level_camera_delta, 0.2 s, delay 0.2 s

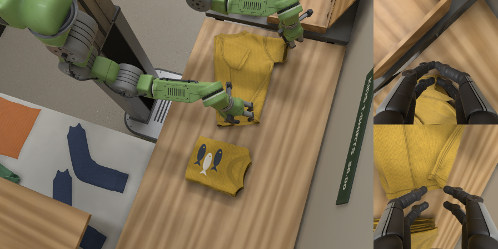R 17 1171 393, 37 93 0, 93 -37 1, 31, tips 19 -24 147, 18 23 147, -18 24 147, -18 -24 146. L 229 1190 711, 19 98 10, 44 1 -90, 0, tips 18 3 147, 18 -5 148, -18 -8 146, -18 8 145. Base. Camera 2052, -16 94 30, 99 17 0

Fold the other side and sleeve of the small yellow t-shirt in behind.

R500500500500500500499t500500500i500500500m500500500r500500500 L485481501500499498500t500470479i500545464m500540471r500461472 B500500500
